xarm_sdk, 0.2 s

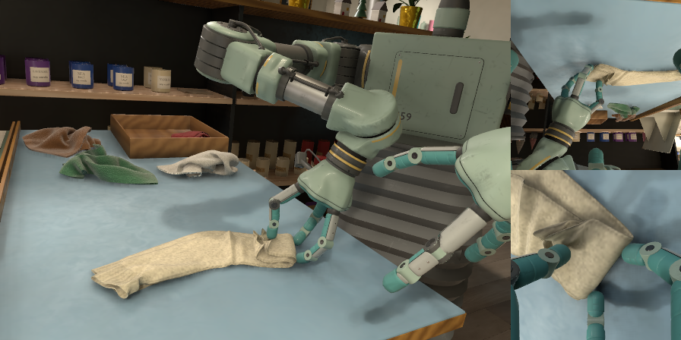R 431 -128 24, 20 -35 -91, -44 80 -41, 55, tips 0 -35 146, 31 18 146, -31 18 146. L 556 67 153, -30 -57 -77, 94 -6 -32, 142, tips 0 82 147, 71 -41 147, -71 -41 147. Base. Camera 996 91 320, -85 -45 -28, -50 86 10
right.set_servo_cartesian([431.2, -127.6, 23.6, -156.0, 0.1, -150.9])
right.set_gripper_position(326)
right.move_thumb(0.0, -34.6, 146.4)
right.move_index(30.7, 17.7, 146.5)
right.move_middle(-31.0, 17.8, 146.1)
left.set_servo_cartesian([556.2, 66.9, 152.9, -157.3, 33.7, 99.3])
left.set_gripper_position(850)
left.move_thumb(0.0, 81.8, 146.9)
left.move_index(70.7, -40.9, 146.6)
left.move_middle(-70.7, -40.7, 146.8)
base.move(0.0, 0.0, 0.0)

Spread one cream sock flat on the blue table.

right.set_servo_cartesian([432.5, -131.2, 21.2, -159.1, 0.3, -150.9])
right.set_gripper_position(308)
right.move_thumb(0.0, -33.1, 146.1)
right.move_index(29.7, 16.7, 146.5)
right.move_middle(-30.0, 17.8, 146.1)
left.set_servo_cartesian([555.9, 67.3, 152.0, -157.3, 33.7, 99.3])
